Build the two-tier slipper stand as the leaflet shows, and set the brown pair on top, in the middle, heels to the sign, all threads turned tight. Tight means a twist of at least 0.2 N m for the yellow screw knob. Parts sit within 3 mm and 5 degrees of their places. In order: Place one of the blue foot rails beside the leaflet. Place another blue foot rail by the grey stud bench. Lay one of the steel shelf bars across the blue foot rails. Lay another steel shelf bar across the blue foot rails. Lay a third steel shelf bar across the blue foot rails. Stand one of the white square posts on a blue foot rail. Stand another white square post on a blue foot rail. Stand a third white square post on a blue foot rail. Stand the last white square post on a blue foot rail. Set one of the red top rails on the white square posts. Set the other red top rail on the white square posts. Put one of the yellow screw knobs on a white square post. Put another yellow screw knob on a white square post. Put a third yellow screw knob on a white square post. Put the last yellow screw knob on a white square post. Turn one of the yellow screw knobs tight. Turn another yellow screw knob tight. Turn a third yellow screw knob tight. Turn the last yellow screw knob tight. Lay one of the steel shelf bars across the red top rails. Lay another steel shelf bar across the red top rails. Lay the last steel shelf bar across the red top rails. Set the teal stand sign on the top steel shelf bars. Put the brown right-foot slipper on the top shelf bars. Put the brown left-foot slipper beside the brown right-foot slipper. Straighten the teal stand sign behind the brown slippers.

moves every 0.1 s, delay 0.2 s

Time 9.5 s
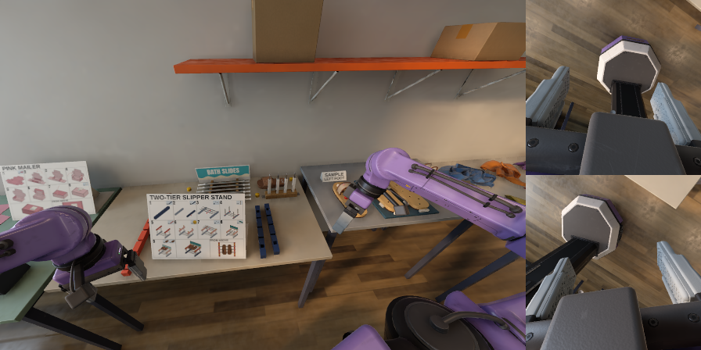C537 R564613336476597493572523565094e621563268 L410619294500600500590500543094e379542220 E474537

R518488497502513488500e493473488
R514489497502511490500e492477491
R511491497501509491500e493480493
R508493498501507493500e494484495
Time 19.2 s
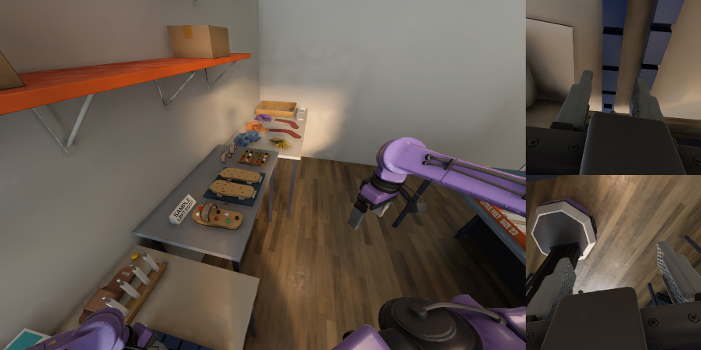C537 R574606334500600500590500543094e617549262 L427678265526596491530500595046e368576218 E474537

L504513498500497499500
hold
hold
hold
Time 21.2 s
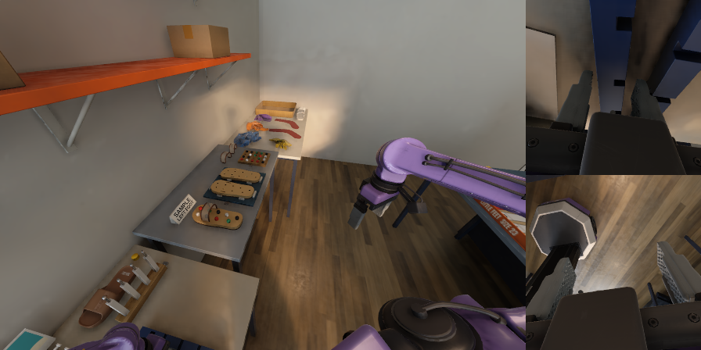C537 R574606334500600500590500543094e617549262 L430690265529596493525500597046e370582225 E474537

hold
L500498500
hold
hold
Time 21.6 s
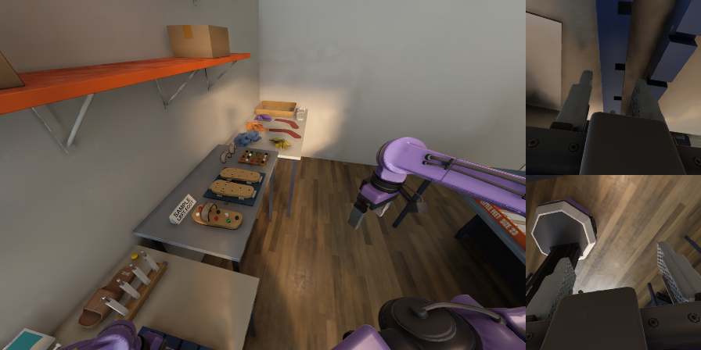C537 R574606334500600500590500543094e617549262 L430686265529595493525500597046e369580223 E474537

hold
E508505
E531519
E564539
E597558
E617570
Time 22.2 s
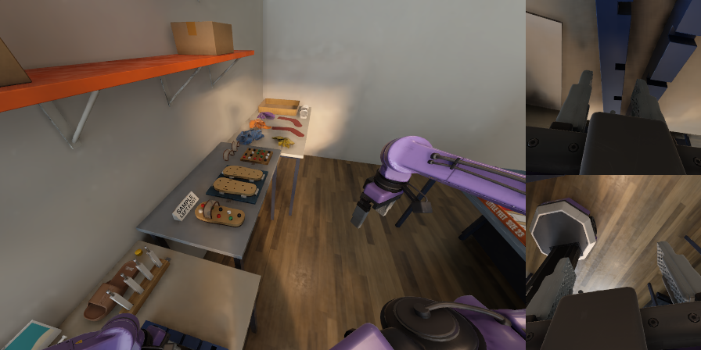C539 R581605329500600500593500537094e619548254 L433685270528596491531500595046e369579232 E478540

E621572
E607564
E576546
hold
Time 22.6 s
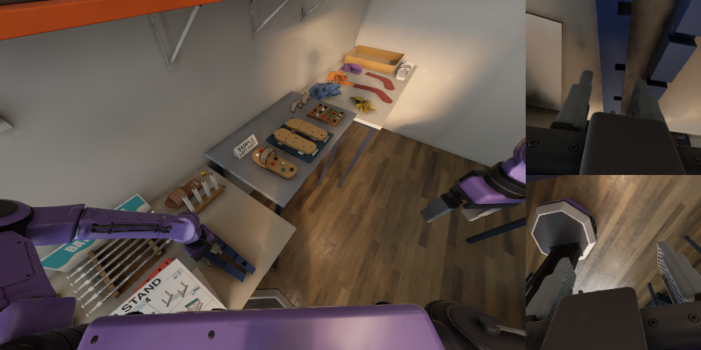C556 R618599283500600500600500490094e618543199 L459679298521595479571500570046e385573294 E506556

hold
hold
hold
hold
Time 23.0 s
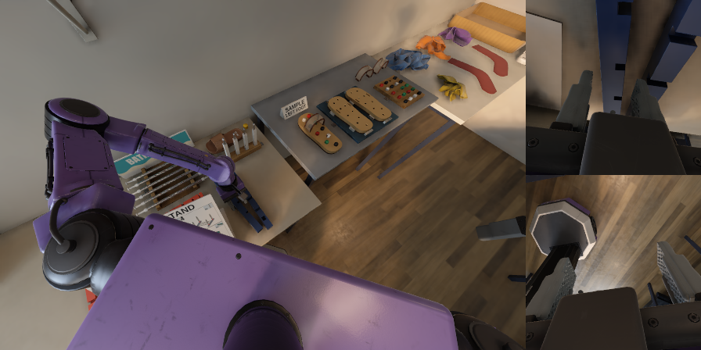C563 R626597260500600500596500471094e609541178 L473677307516595475584500555046e400571317 E517563

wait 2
L500483500
L500465500
L500449500e479479484
L500443499
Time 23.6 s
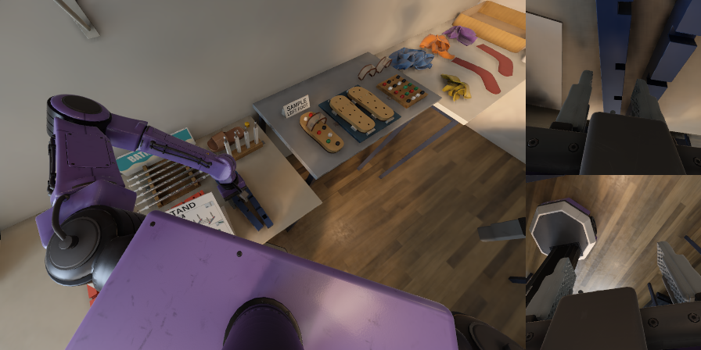C563 R626597259500600500596500471094e609541177 L473672307516595475584500555046e398569316 E517563

L500439499
L500436499
L500433500e481482478
L501432500e483484479
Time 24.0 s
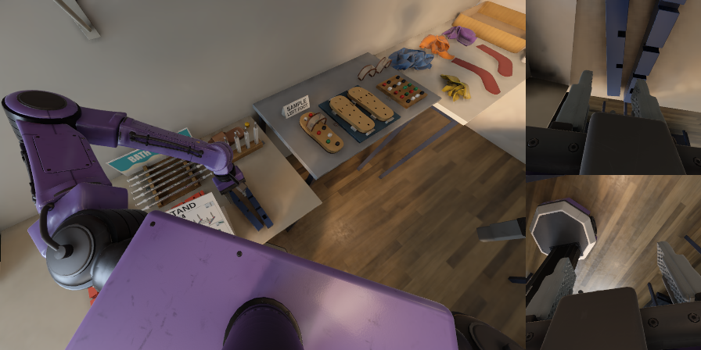C563 R626598260500600500596500471094e609541178 L473655307516596476584500555046e391561310 E517563

L500432499e485486480
L500432499
L500433499
L500434500
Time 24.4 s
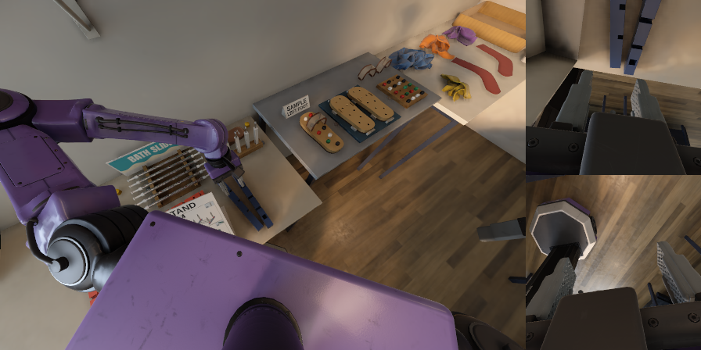C563 R626598260500600500596500471094e609541178 L473632307516596476584500555046e385556302 E517563

L500442499
L500452499
L500469499
hold
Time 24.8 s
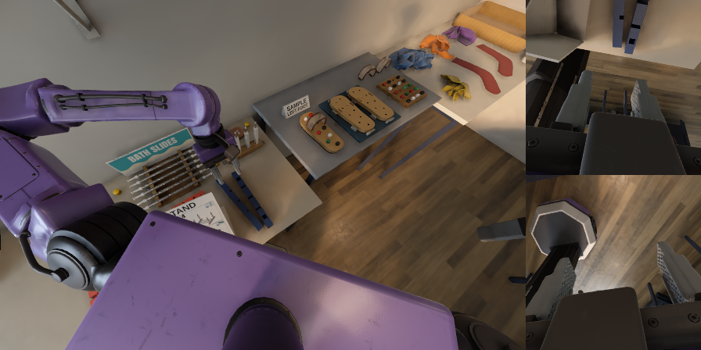C563 R626598260500600500596500471094e609541178 L473611307516596476584500555046e384550298 E517563

L500495500
hold
hold
hold
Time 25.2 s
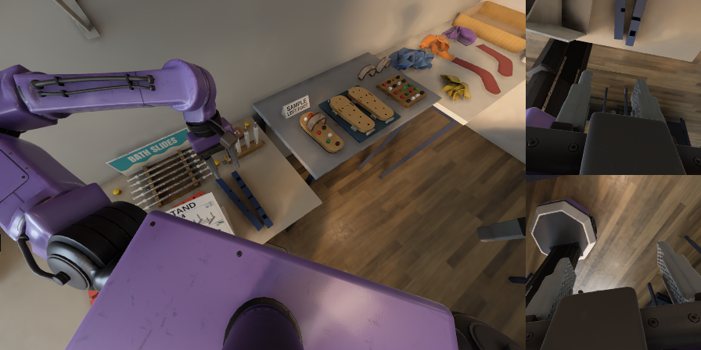C563 R626598260500600500596500471094e609541177 L473605307516596475584500555046e384549298 E517563

B500500509
B500500524
R499500501 B500500541
B500500555
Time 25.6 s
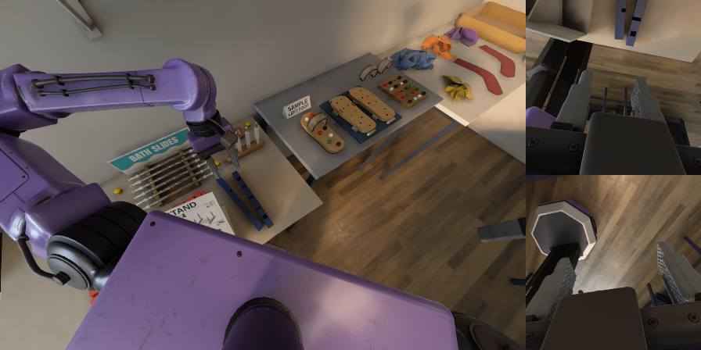C563 R626598260500600500596500471094e608541178 L473605307516596475584500554046e383548298 E517563

R498499502 L498500501 B500500564
L498500500 B500500569
B500500568
R500500500 B500500564
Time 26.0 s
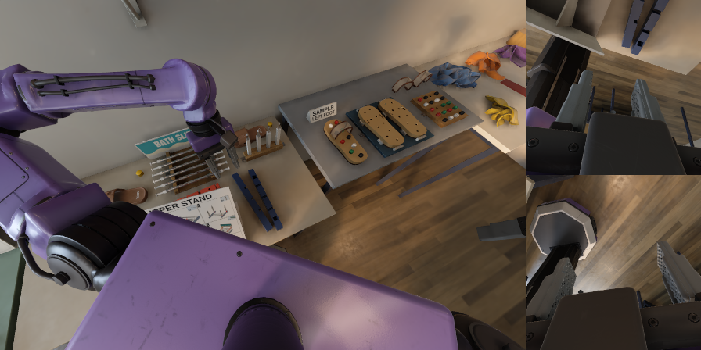C563 R626597260500600500596500471094e608541174 L473605306516595475584500555046e386549300 E517563

B500500554
B500500541
R501500499 L501500500 B500500525
hold
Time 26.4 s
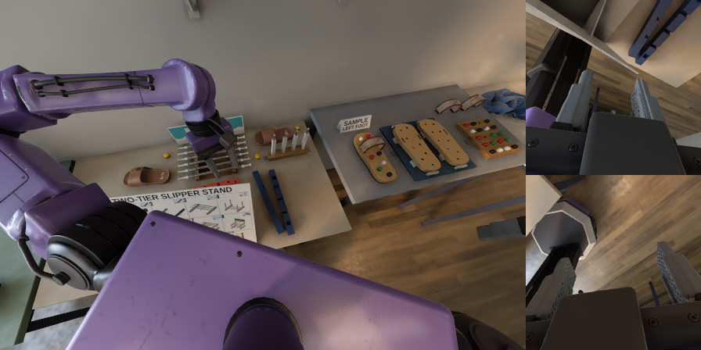C563 R626597260500600500596500470094e609541178 L473605306516595475584500555046e384549297 E517563

R501500498 L502500500
R501501498 Le500503502
hold
R500500500
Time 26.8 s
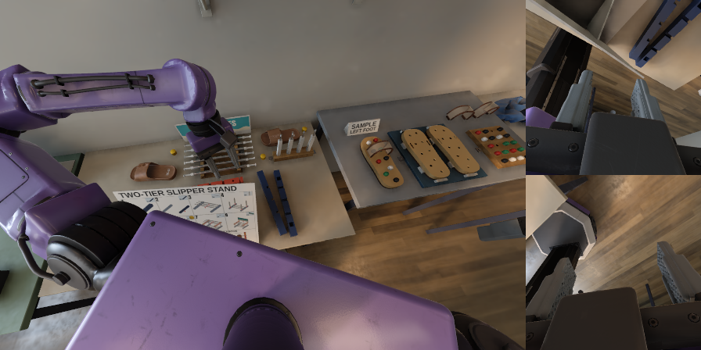C563 R626598260500600500596500471094e608541178 L473605307516596475584500554046e384549298 E517563

hold
hold
hold
R496491502500499500460 L490500503501500501500
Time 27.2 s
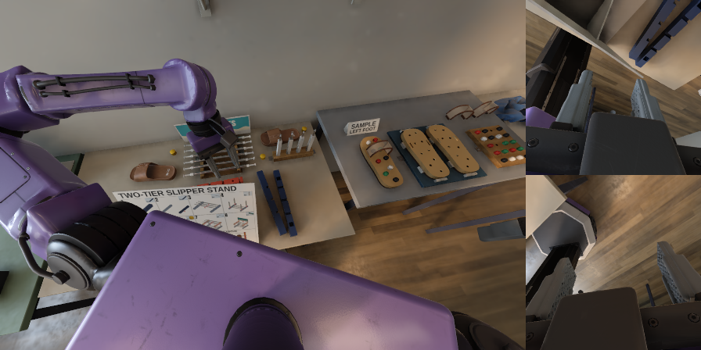C563 R626597260500600500596500471094e609541177 L474605307516595475584500555046e384549298 E517563

R488482505500497500460 L478501506502500502500
R472482513500495500460e505498508 L463501511504500502500
R456490519500494500487e522521516 L451502515505500503500
R445503524500493500500e535539525 L443502517506500504500
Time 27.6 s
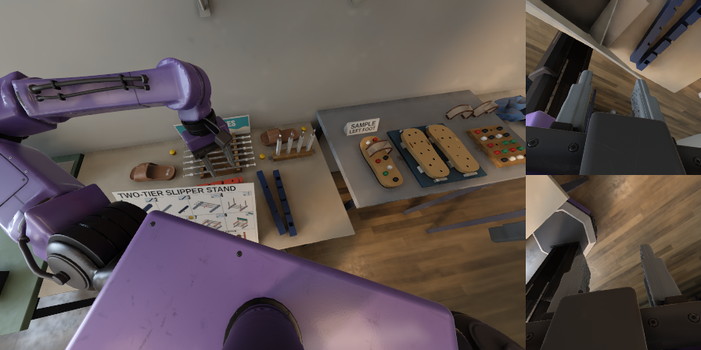C563 R622593261500600500596500473050e608540179 L467605309515596477584500555046e379554294 E517563

R443513527500492500500e542550536 L440503519507500505500
R444521527500492500500e540551547 L439503519507500505500
R444525527500492500500e536552556 L438503520507500506500
R443528527500493501500 L437503520507500506500e494536465
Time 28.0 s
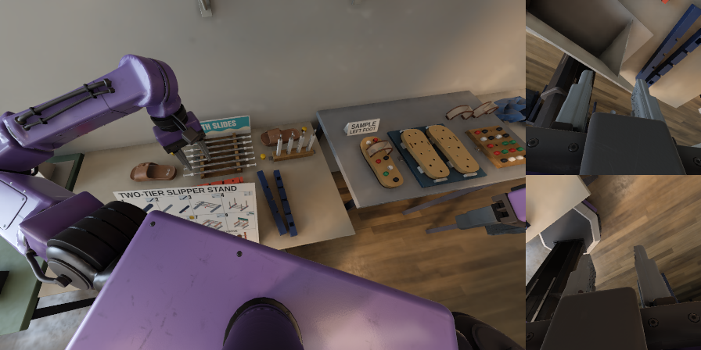C563 R604596270500600500598500482045e622554189 L448606315511598485584499555046e372573282 E517563

R442529527500493501500e521549568 L436503520507500506500e494521464
R443531526501493501500e513541569 L435502519507500506500e495510463
R444531526501492500500e505530568 L436502519506500506500e495505466
R445533525501492500500 L438502518506500506500e496501469
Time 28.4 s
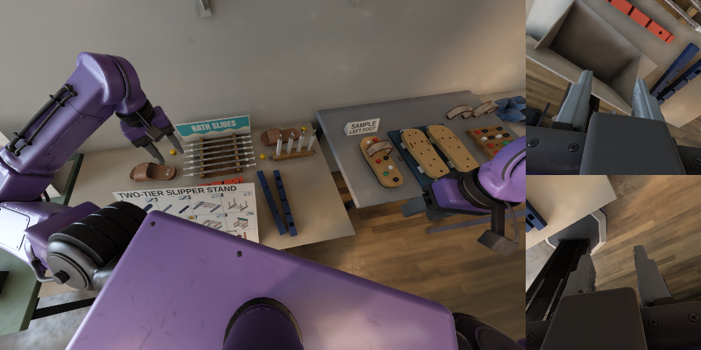C563 R584606279500600499600500490045e630571212 L427607321506600493584499555046e370584269 E517563

R446533525500492500500 L444501517506500505500e498498476
R446535525500492500500 L461501511e499497484
R446536524500492500500 L480500506
R447537524501492501500
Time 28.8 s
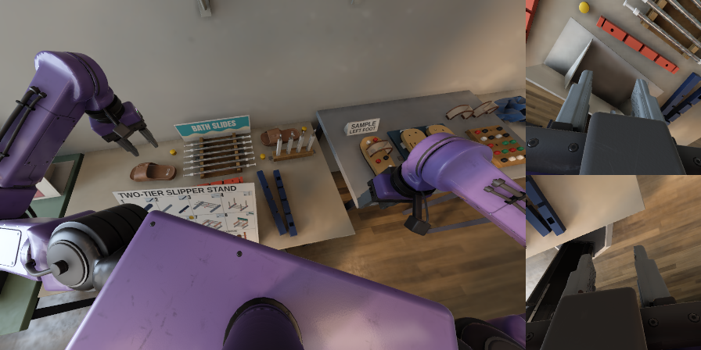C563 R566618288501600499600499500045e628581236 L408607327501600499584499555046e369584260 E517563

R448537524501493501500e469534551
R448538524500493501500e464536546
R448539523500493501500e460536541
R448540523500492501500e458535535
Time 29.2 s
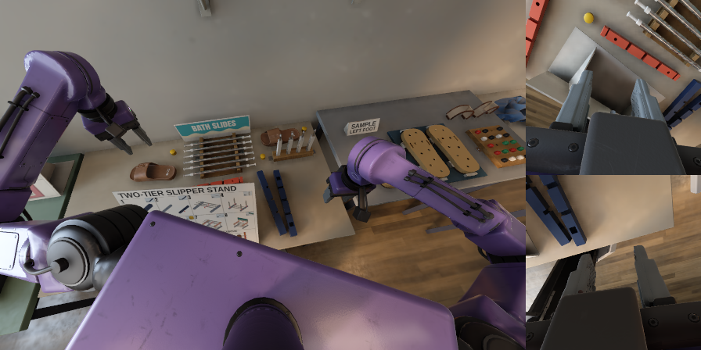C563 R547630296501600500600499509045e618592255 L406607328500600500584500555046e369584259 E517563

R449540523501492501500e456535529
R449541523501492501500e454535524
R450542523501493501500e452533519
R451543523500493501500e451532515
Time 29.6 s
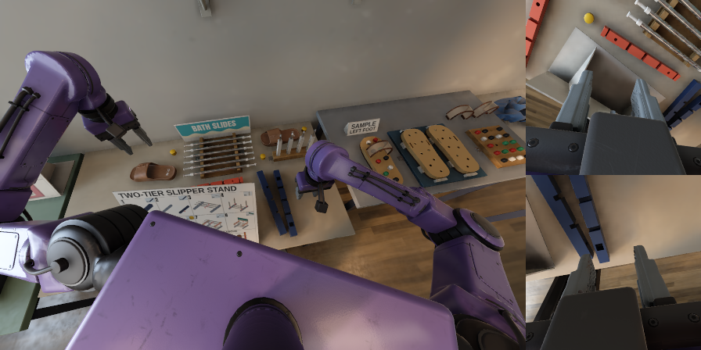C563 R528645305501600500598499520045e603604267 L406607328500600500584500555046e369584259 E517563

R452544523500493501500e450530511
R454546522500492501500e451528507
R458547520501492501500e453524503
R469546515501494501500e463520498
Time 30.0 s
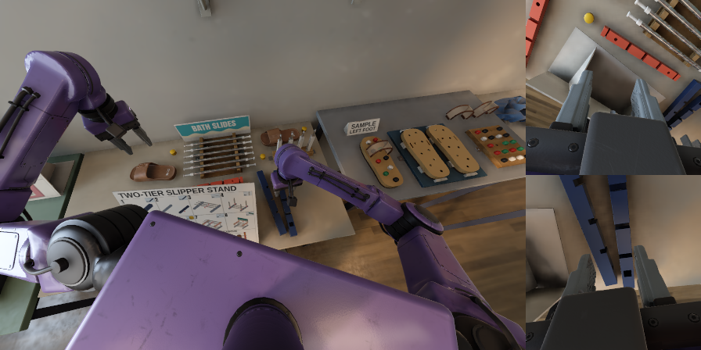C563 R513658312500600499596500527045e585613272 L406607328500600500584500555046e369584259 E517563

R480542509501496501500e475516495
R491530504e487511494
hold
hold
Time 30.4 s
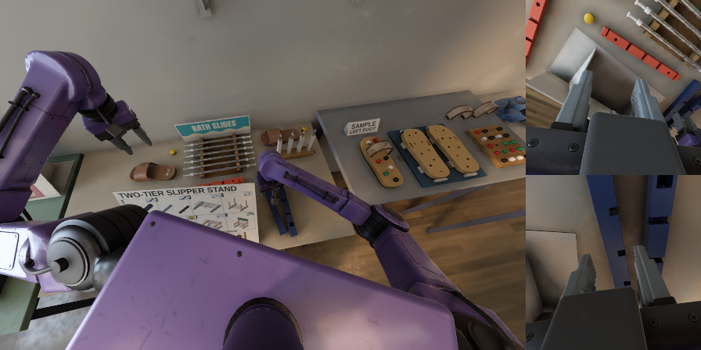C563 R503673316500600500594500533045e575619271 L406607328500600500584500555046e369584259 E517563

R502502500500500500500
hold
hold
R502511501
R503522501500501500500
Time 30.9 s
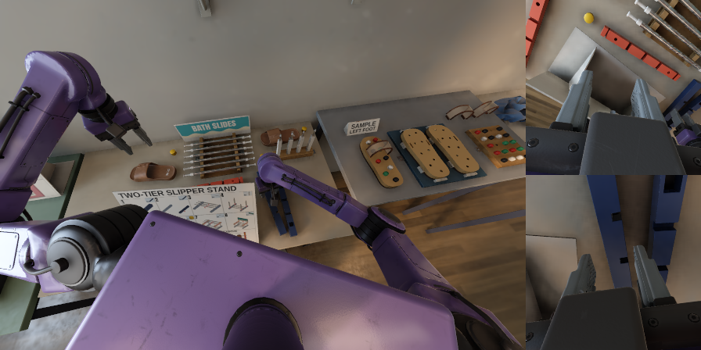C563 R504673316500600500594500533045e574620271 L406607328500600500584500555046e369584259 E517563

R503528501e497508493
R502525500e496508493 L500500500
R500517500
R500508500
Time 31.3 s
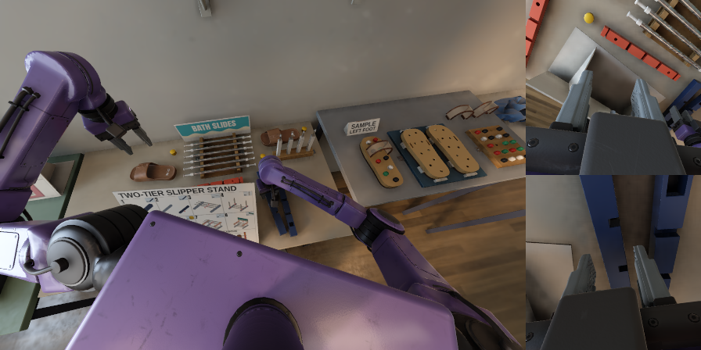C563 R504680317500600500595500532045e573622269 L406607328500600500584500555046e369584259 E517563

hold
hold
R501500500500500500467
hold
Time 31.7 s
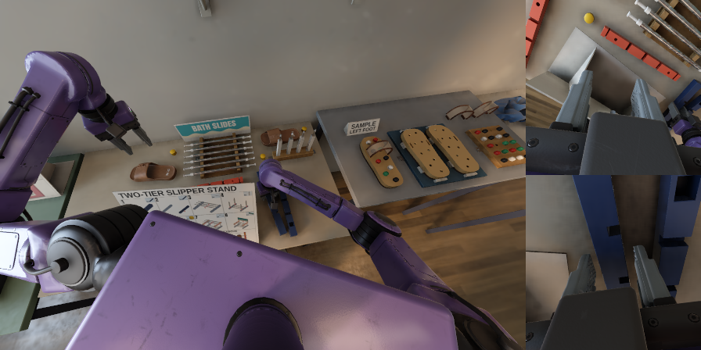C563 R504683317500600500595500532045e573622269 L406607328500600500584500555046e369584259 E517563

hold
hold
R500498500
R500488500
R501475500e504494505
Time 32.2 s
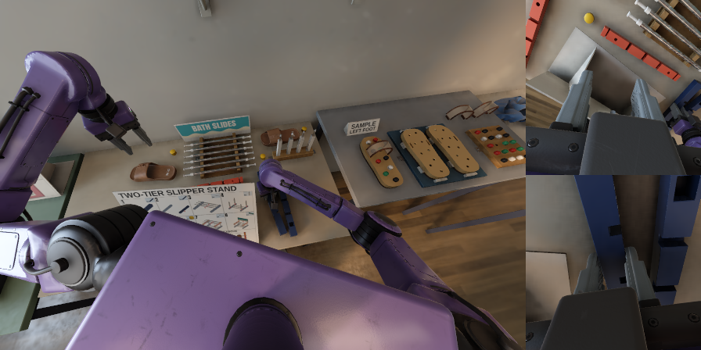C563 R505683317500600500595500532027e573622269 L406607328500600500584500555046e369584259 E517563

R503458501501500498500e507489509
R507447501501501496500e508483514
R516441503503501492500e511475519
R526444505504502487500e513468522
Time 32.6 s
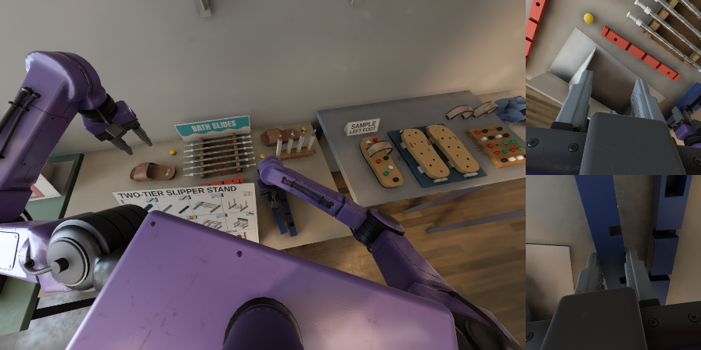C563 R505674317501600501595499532027e575619271 L406607328500600500584500555046e369584259 E517563

R535458507505503482500e512467521
R540474508506504479500e511470518
R542490508506504478500e509472515
R543501508506504477500e508471514
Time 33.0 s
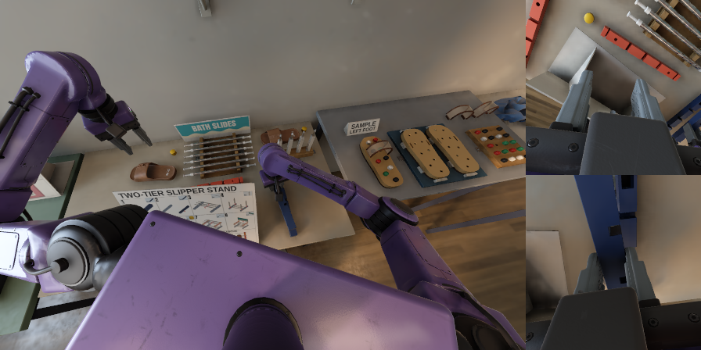C563 R514657318516599505594483529027e580609278 L406607328500600500584500555046e369584259 E517563

R544510508506504477500e506472513
R544516508505504477500e502474512
R544521508505504478500e498483509
R543524507505504478500
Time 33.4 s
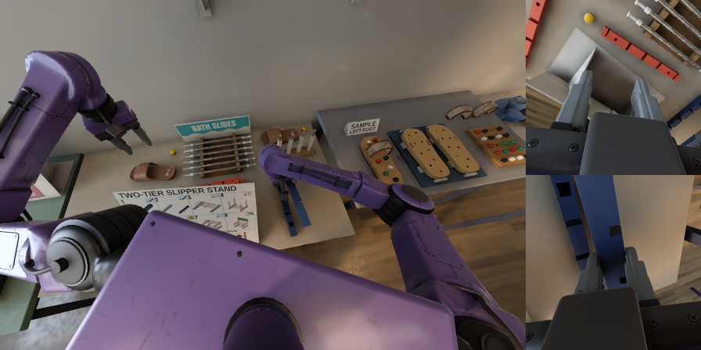C563 R529658321542590511587456523027e582600282 L406607328500600500584500555046e369584259 E517563

R542527507505504478500e490495506
R541529506505504478500e485499506
R538529506504504479500e484505503
R533526505504503482500e485512499
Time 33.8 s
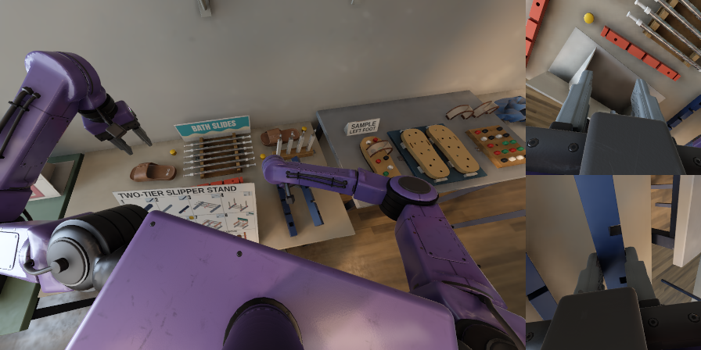C563 R543667324565575513573434515027e579597284 L406607328500600500584500555046e369584259 E517563

R521517503502502488500
R510508501
hold
hold
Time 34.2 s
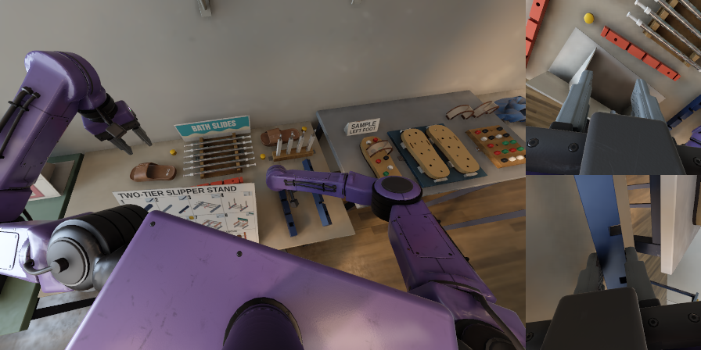C563 R554675325579560513559420510027e575601284 L406607328500600500584500555046e369584259 E517563

hold
R500508500500499500500
R501516500
R501520500
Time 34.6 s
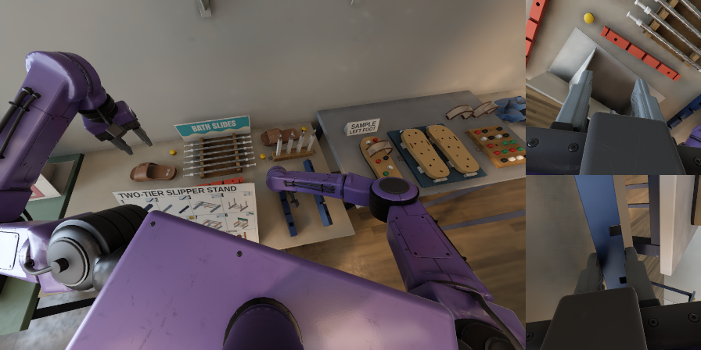C563 R554677326579560514559420510027e575601284 L406607328500600500584500555046e369584259 E517563

R500517500
R500510500
R500505500
hold
